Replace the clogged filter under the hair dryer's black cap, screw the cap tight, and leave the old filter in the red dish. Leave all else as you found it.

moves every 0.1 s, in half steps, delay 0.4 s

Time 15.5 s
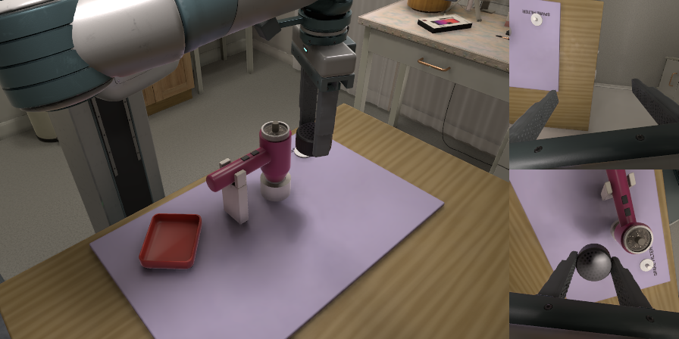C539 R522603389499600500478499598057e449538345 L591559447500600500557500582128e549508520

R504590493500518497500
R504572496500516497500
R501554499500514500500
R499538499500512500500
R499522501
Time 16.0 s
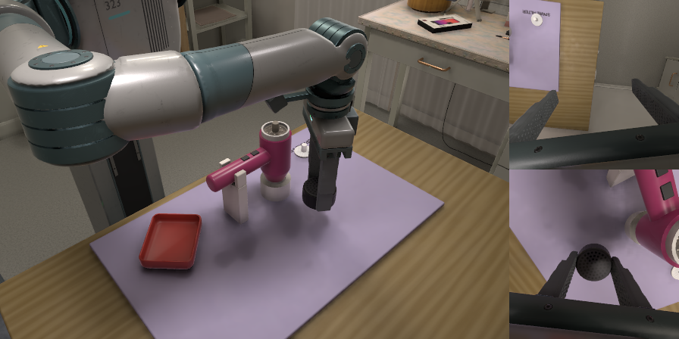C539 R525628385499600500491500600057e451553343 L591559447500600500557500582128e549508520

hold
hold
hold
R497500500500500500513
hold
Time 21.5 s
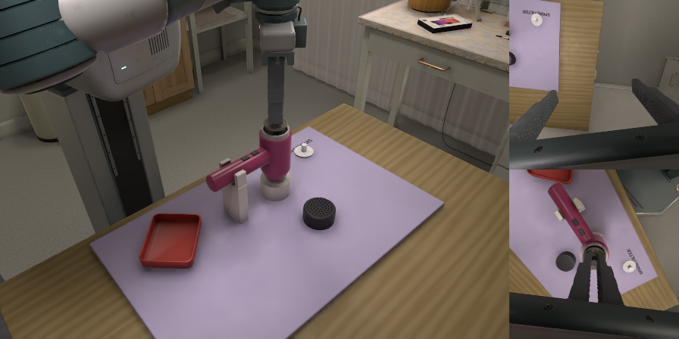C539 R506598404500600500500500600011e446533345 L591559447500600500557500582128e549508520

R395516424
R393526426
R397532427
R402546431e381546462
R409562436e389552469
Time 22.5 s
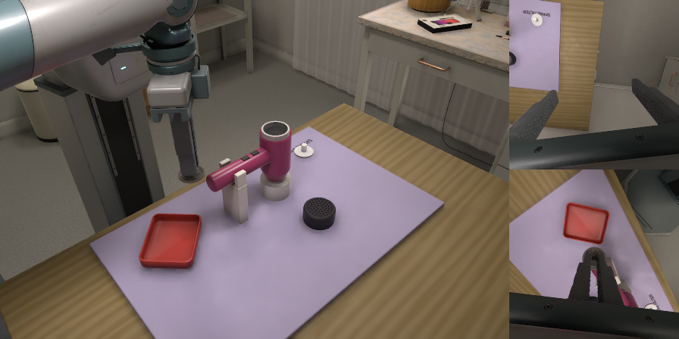C539 R470606377500600500500500600011e404542327 L591559447500600500557500582128e549508520

R483560491
R492534497
R496516499
hold
hold
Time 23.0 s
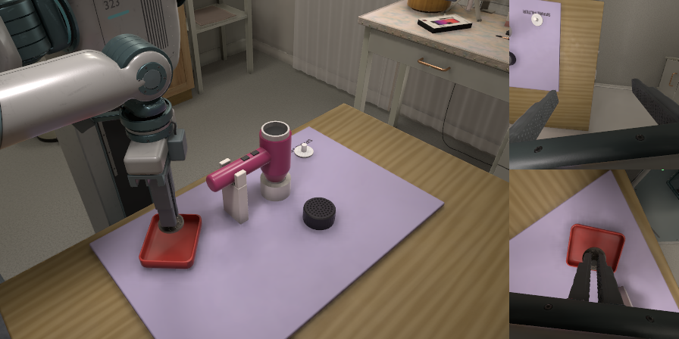C539 R461624371500600500500500600011e391555324 L591559447500600500557500582128e549508520

hold
hold
hold
R501498504
hold
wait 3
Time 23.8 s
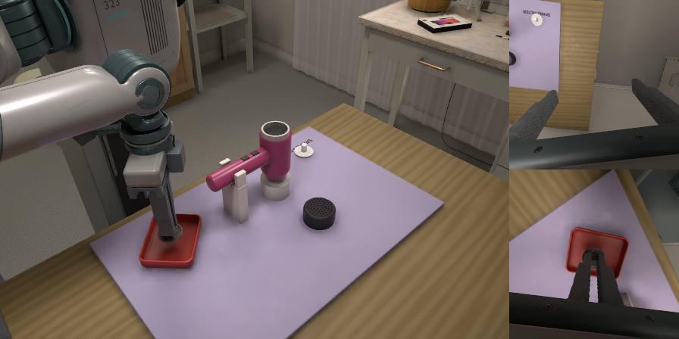C539 R460629370500600500500500600011e389558323 L591559447500600500557500582128e549508520

R499516501
R499534501
R499542501
R500534503
R500520503
hold
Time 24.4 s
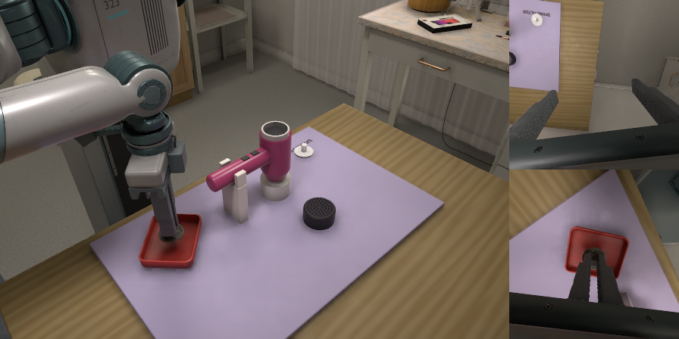C539 R460630370500600500500500600011e390558323 L591559447500600500557500582128e549508520

hold
hold
R497498503500500500515
hold
hold
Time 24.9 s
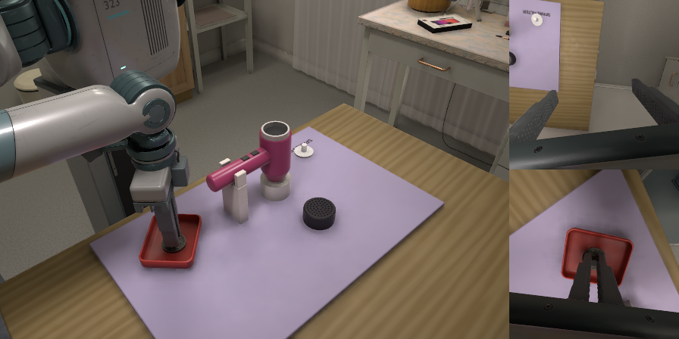C539 R461636370500600500500500600011e391562323 L591559447500600500557500582128e549508519

R499498501
R500494503
R503470503e507478501
R508440509
R521408521
R532390536500500500530
R545384551
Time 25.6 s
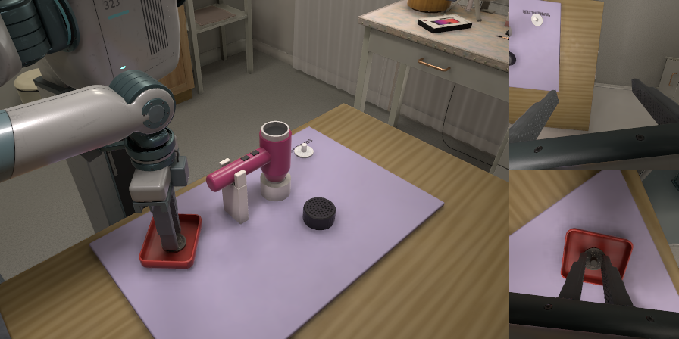C539 R460636370500600500500500600026e390562323 L591559447500600500557500582128e549508520

R555390561e592430519
R566404573e607430526
R574418581e619434535
R583438590e627444543
R588452595e631454551
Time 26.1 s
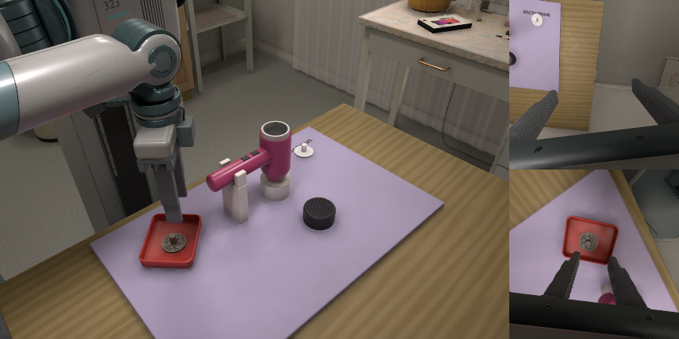C539 R465618375500600500500500600056e398551324 L591558447500600500557500582128e549508519

R591464598e631460559
R593470600
R593478600
R594484601
R594494601e615490580
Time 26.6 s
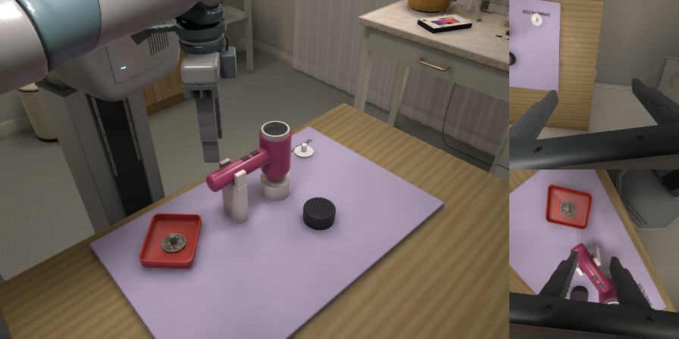C539 R482602392500600500500500600056e423537332 L591559447500600500557500582128e549508519

R594506598e610496583
R587530591e600512579
R579558583e590534569
R565588568e579554557
R550606554e565568543
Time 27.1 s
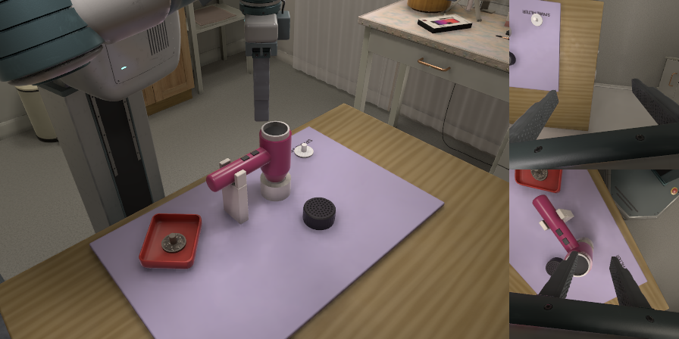C539 R500597412499600500500500600056e450532348 L591559447500600500557500582128e549508520

R538612541e553568537
R529606533e542568529
R521588524
R513566516
R504540507
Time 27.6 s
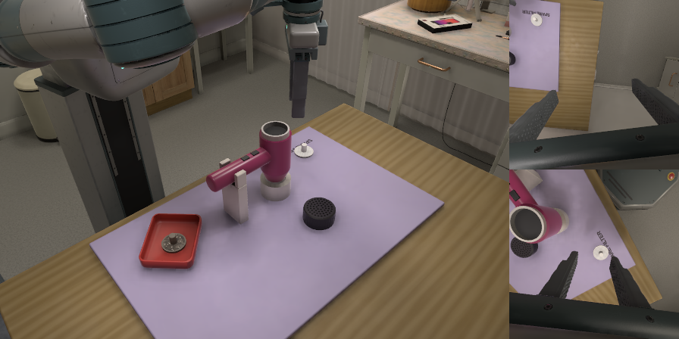C539 R519610431499600500500500600056e469538363 L591559447500600500557500582128e549508520

hold
hold
hold
hold
hold
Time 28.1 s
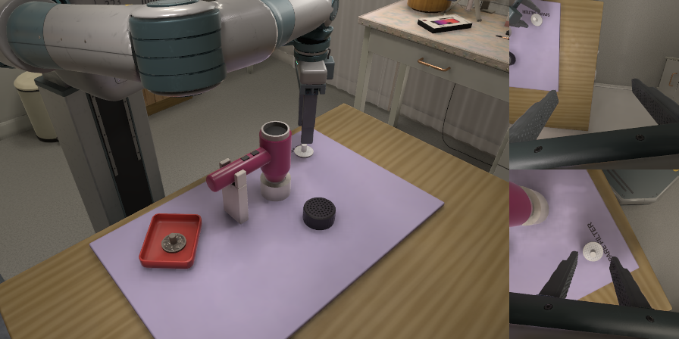C539 R524628436500600500500500600056e475549368 L591559447500600500557500582128e549508520

hold
R496498499
R494498497
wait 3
R499512499500500500472
R499528499
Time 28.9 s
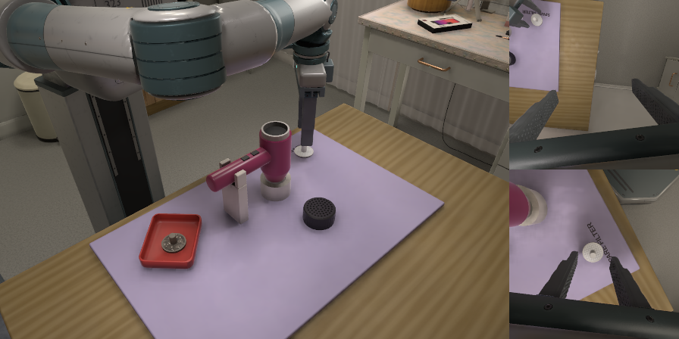C539 R523629436500600500500500600056e475549367 L591559447500600500557500582128e549508520

R497536497
R497534497
R497526497
R497520500
R499510499
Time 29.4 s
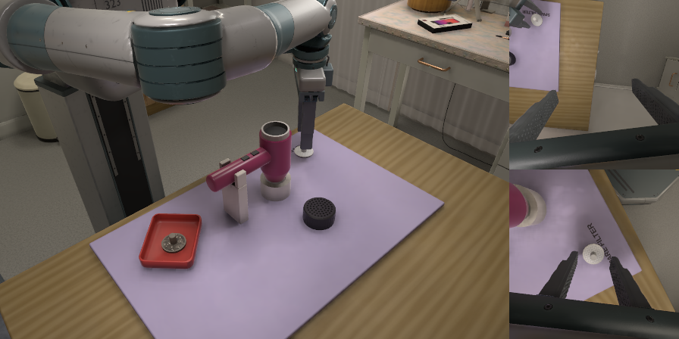C539 R523632436500600500500500600056e475551367 L591559447500600500557500582128e549508520

hold
hold
R497498500500500500472
hold
hold
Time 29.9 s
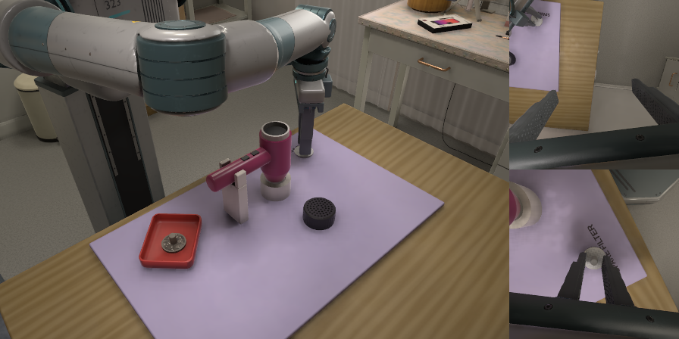C539 R523637436500600500500500600028e476555367 L591559447500600500557500582128e549508520

hold
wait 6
R496470496
R493440490
R485408479
R476392467
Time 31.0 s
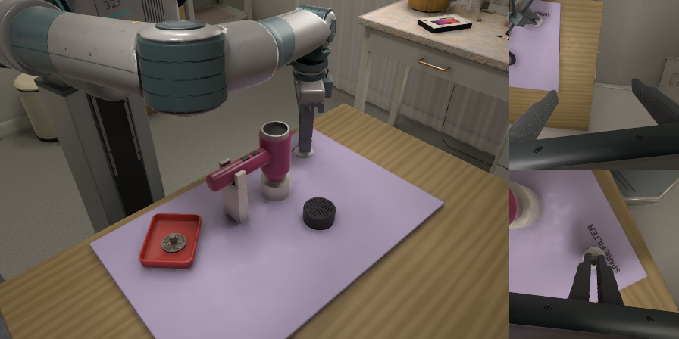C539 R523637436500600500500500600010e476555367 L591559447500600500557500582128e549508520

R473382456e455432466
R469380449e449428466
R466380446
R464384440
R457398430
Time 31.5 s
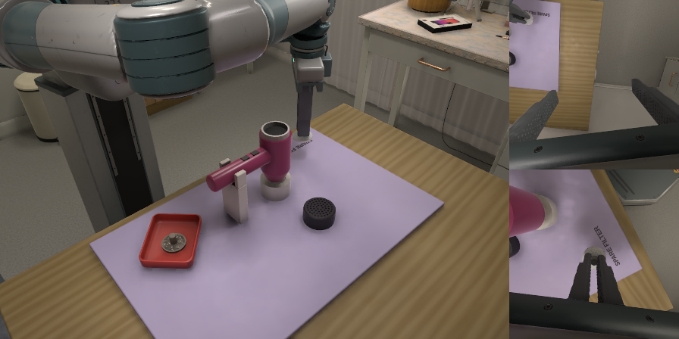C539 R522624433500600500500500600010e472547364 L591559447500600500557500582128e549508520

R451416419
R450446415
R451474419e430496449
R464500437
R475514460
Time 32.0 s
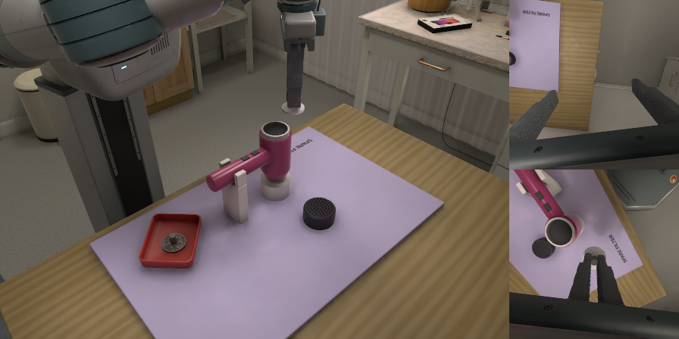C539 R514598419500600500500500600010e460533356 L591559447500600500557500582128e549508520

R486514480
R493508493
hold
hold
hold
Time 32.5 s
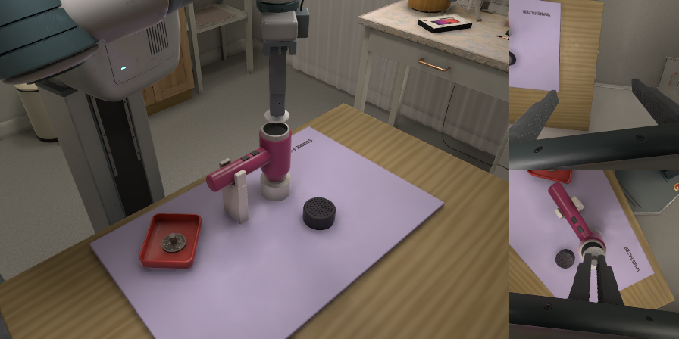C539 R506595405500600500500500600010e446531346 L591559447500600500557500582128e549508520

R497510500
R497520500
R497524500
R497522500
R499520501
R499518501
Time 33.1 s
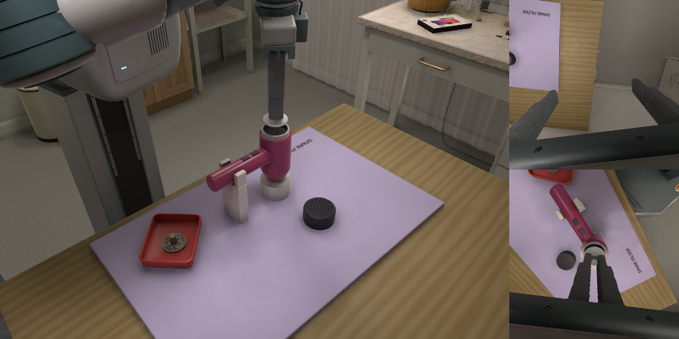C539 R506596404500600500500500600010e446532345 L591559447500600500557500582128e549508520

R499516501
R497514500
hold
hold
hold
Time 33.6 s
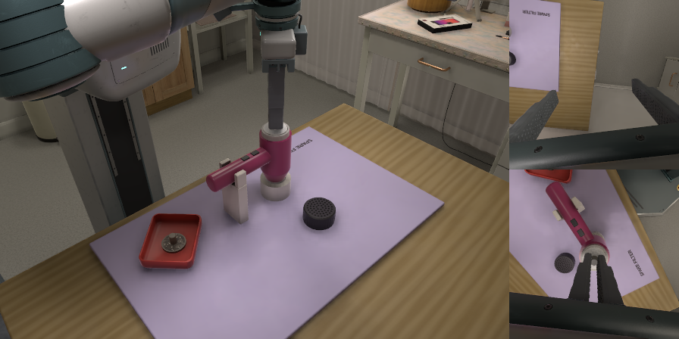C539 R506601404499600500500500600010e446536344 L591559447500600500557500582128e549508520

hold
R497502500
R497500500500500500540
R497500500500500500540
R497498500500500500531
R496496501
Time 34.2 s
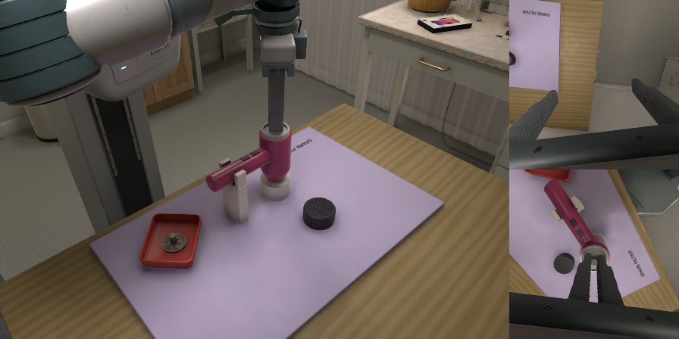C539 R506602404500600500500500600010e446536344 L591559447500600500557500582128e549508520

hold
hold
hold
hold
R507474493500500500522
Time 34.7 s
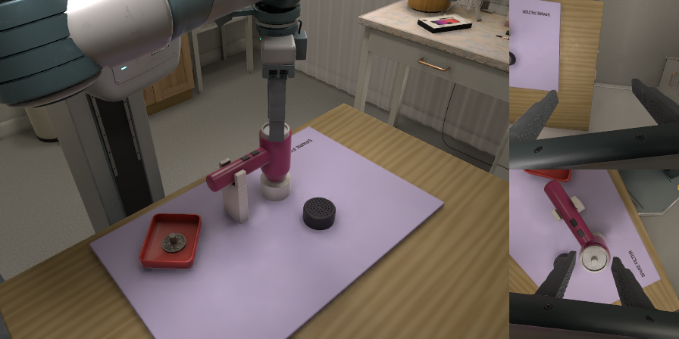C539 R506603404500600500500500600062e446537344 L591559447500600500557500582128e549508520

R517450480
R543448455e501480507
R564468431
R574512421
R570556426
R553594442499500499500
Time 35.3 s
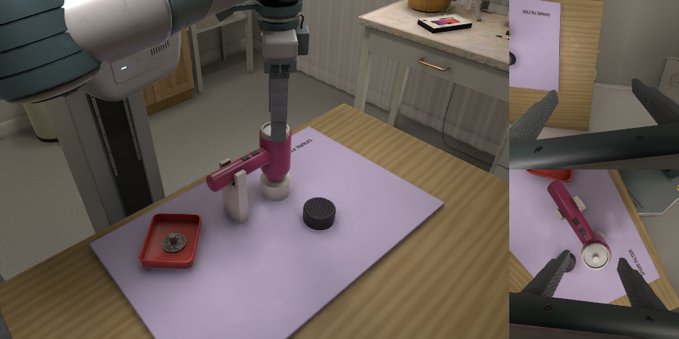C539 R507600403499600500500500600083e446535344 L591559447500600500557500582128e549508520

R534614461
R521618476e513566493
R513610485
R507590490
R503570494
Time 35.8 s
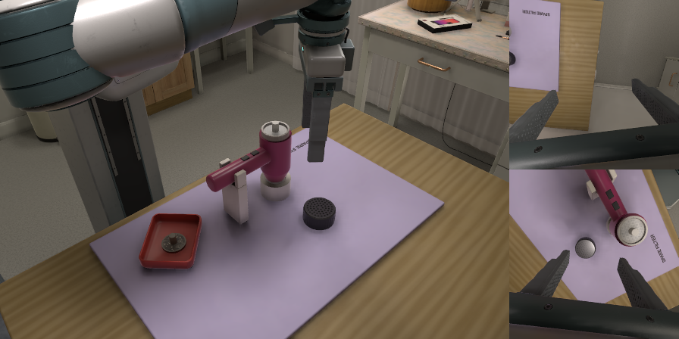C539 R522603389499600501500499600084e449540345 L591559447500600500557500582128e549508520

R500542497
hold
hold
hold
hold
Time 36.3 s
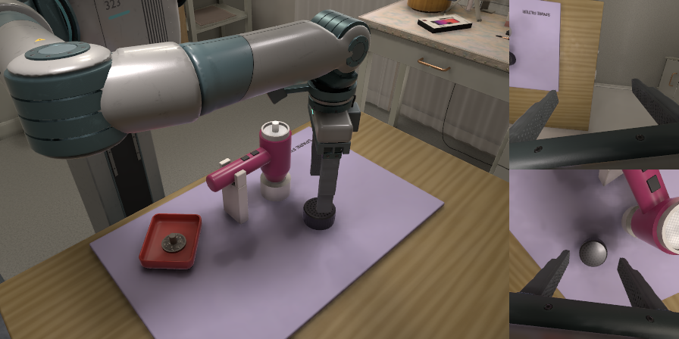C539 R525625385499600500500500600084e451552343 L591559447500600500557500582128e549508520

R500518500500500500488
R500538500
R499550501
R499548501
R497538500
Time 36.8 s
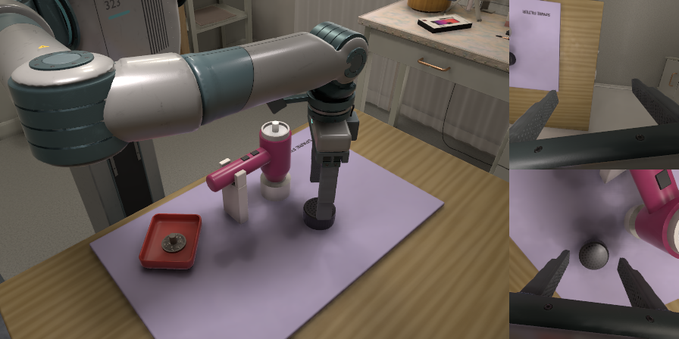C539 R525627385500600500500500600084e451553343 L591559447500600500557500582128e549508520

R499528501
R499514501
hold
hold
R497498500500500500460
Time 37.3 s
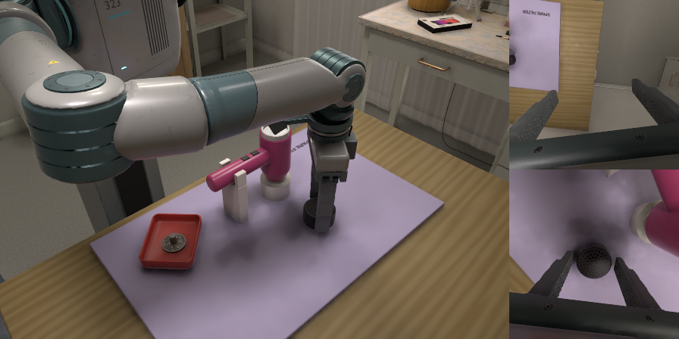C539 R525637385499600500500500600072e452559343 L591559447500600500557500582128e549508520

R497498500500500500460
R497498500500500500460
R497498500499500499490
R499498501499500499490
R499498501500500500490
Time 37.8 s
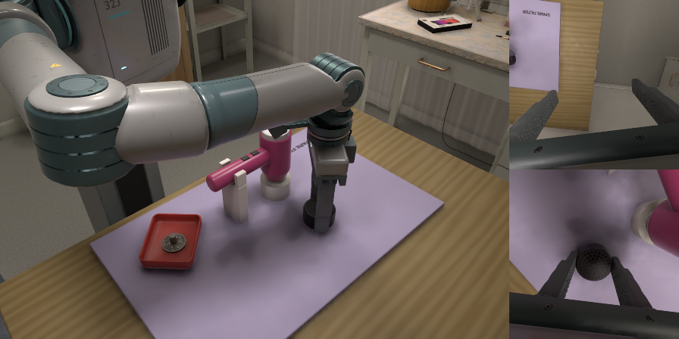C539 R525639385500600500500500600058e452560343 L591559447500600500557500582128e549508520

hold
hold
hold
hold
R497498500
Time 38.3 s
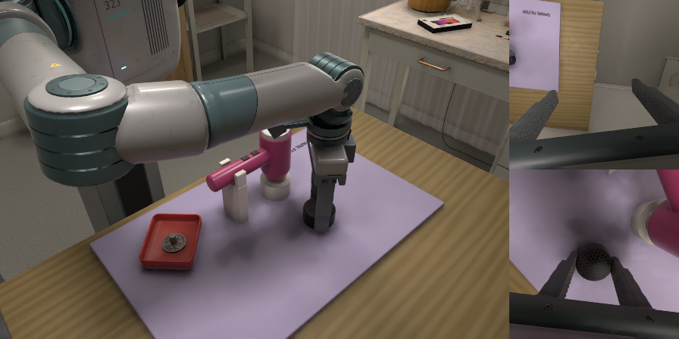C539 R525639385500600500500500600057e452560343 L591559447500600500557500582128e549508520

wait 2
R497472500500498500500
R497444503500494500500
R493410507500488500500
R489392511500486500500e496440504
R484380513500484500500e490430504
R483374514500484500500
R481374515500484500500
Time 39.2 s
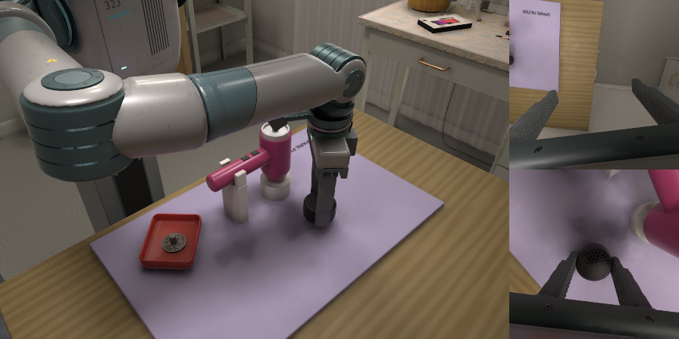C539 R525633385500600500498500600057e452558343 L591559447500600500557500582128e549508520

R480376520500484500500
R470388529500484500500
R457406542500484500500
R440440559500484500500
R429472570501484501500e490478501
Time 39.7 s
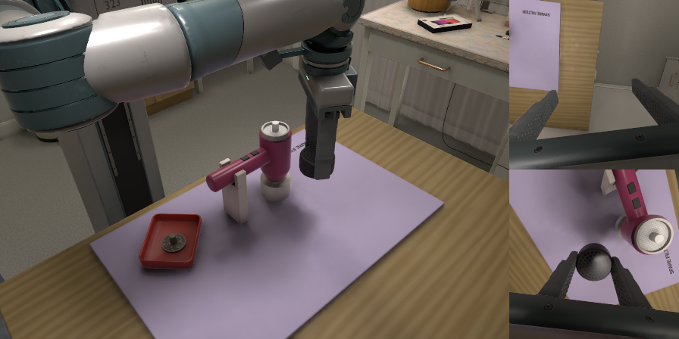C539 R522608388500600500486500599057e449544344 L591559447500600500557500582128e549508520

R433508566501484501500e493492499
R446530553501484501500
R466540534501486501500
R481538518501488501500
R491524508
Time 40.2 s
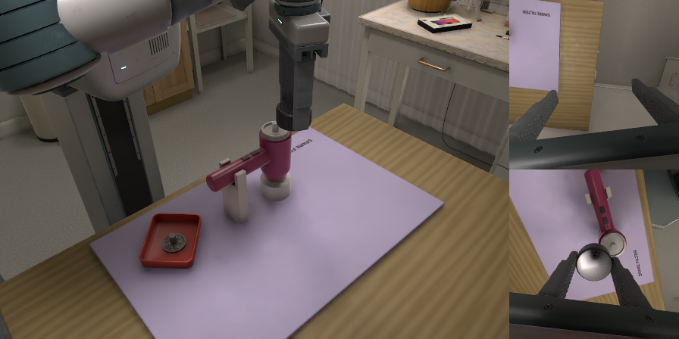C539 R512593399501600500474501597057e446534345 L591559447500600500557500582128e549508520

hold
hold
hold
hold
hold
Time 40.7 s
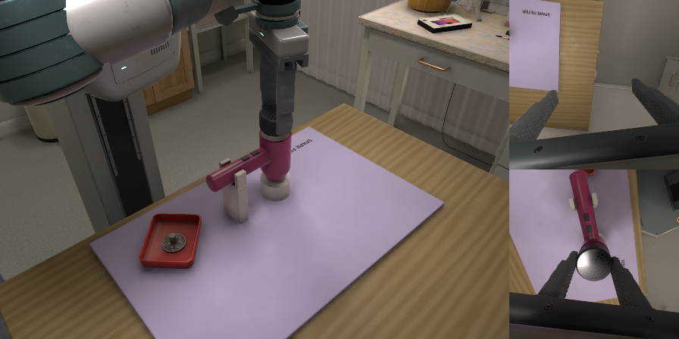C539 R506600404500600500466500594057e446536344 L591559447500600500557500582128e549508520

R499504499500512500500
R499508499500524500500
R497508500500544500500
R497506500500560500500
R497506500500572500500
R497508500499574499500e497486503
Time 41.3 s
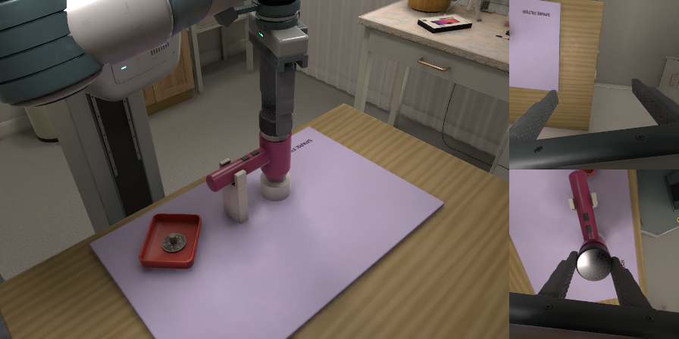C539 R506600404500600500466500594057e447536344 L591559447500600500557500582128e549508520

R497502500499562499500
R497500500500548500500
R497502500500528500500
R497504500
hold
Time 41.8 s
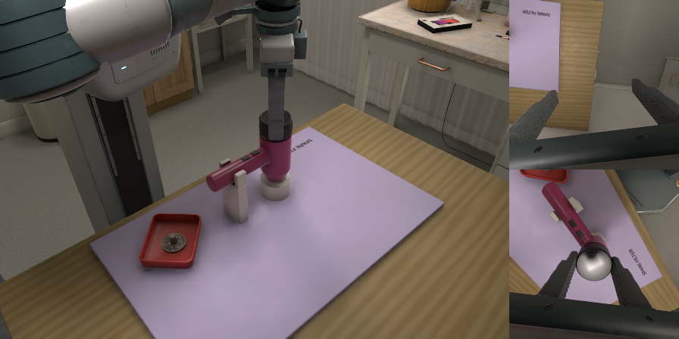C539 R506602404500600500509500600057e446535344 L591559447500600500557500582128e549508520

hold
hold
R497506500500546500500
R497506500500592500500e499482507
R497506500500626500500
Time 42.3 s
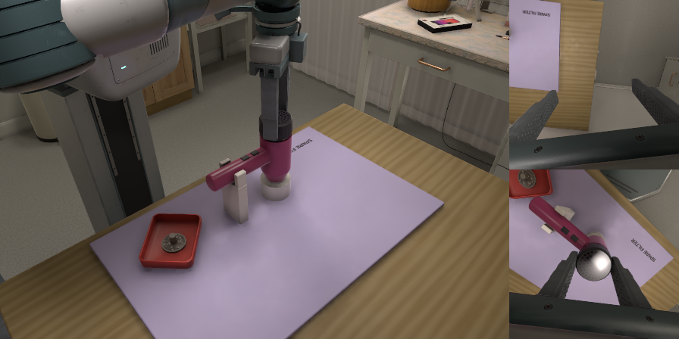C539 R506602404500600500530500595057e446534345 L591559447500600500557500582128e549508520

R497506500500638500500
R497506500500640500500e497470511
R497506500500642500500
R497504500500642500500
R497504500500642500500e498466516
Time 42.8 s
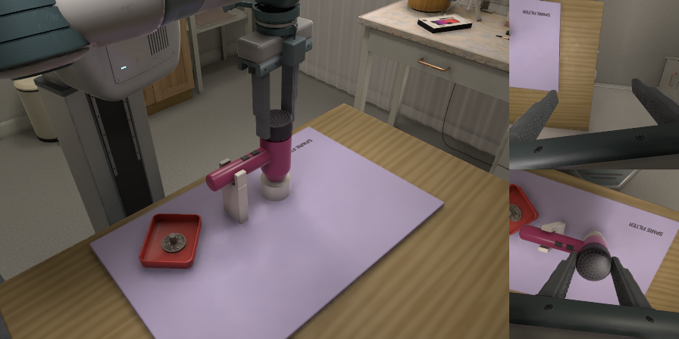C539 R506602404500600500574500568057e445531345 L591559447500600500557500582128e549508520

R497504500500640500500
R497504500500640500500e498460521
R497504500500642500500
R497504500500642500500
R497504500500642500500e500460525
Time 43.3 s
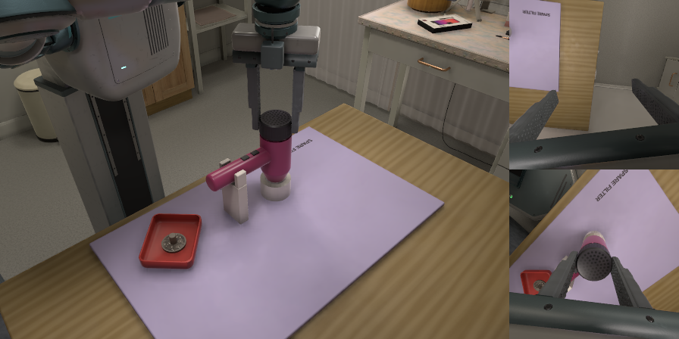C539 R506603404500600500595500470057e444523348 L591559447500600500557500582128e549508519

R497504500500640500500
R497504500500642500500
R497504500500642500500e501454535
R497504500500642500500
R497504500500640500500
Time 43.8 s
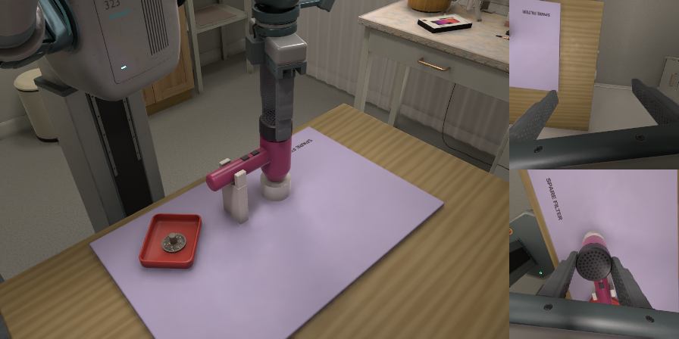C539 R506603404500600500522500402057e442514352 L591559447500600500557500582128e549508520

R497504500500640500500e502452545
R497504500500642500500
R497504500500642500500
R497504500500634500500
R497502500500594500500
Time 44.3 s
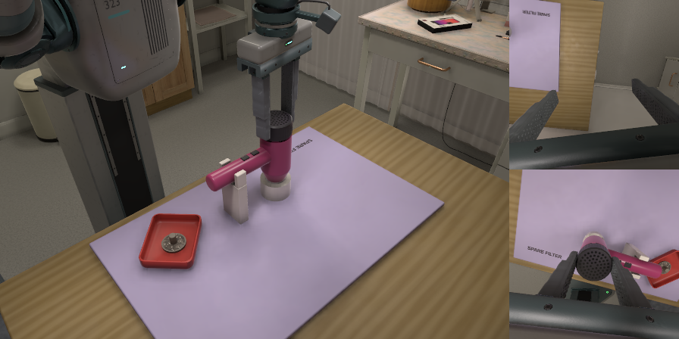C539 R506603404500600500434500425057e441504359 L591559447500600500557500582128e549508519

R497502500500550500500
hold
R497502500500506500500
hold
hold
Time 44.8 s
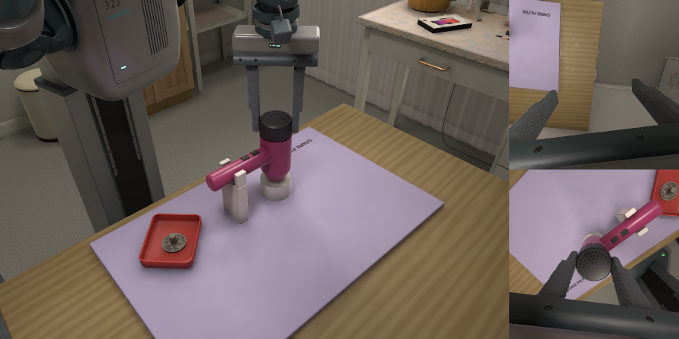C539 R506603404500600500401500515057e441493370 L591559447500600500557500582128e549508519

hold
R497498500
hold
hold
hold
R497498500500500500510
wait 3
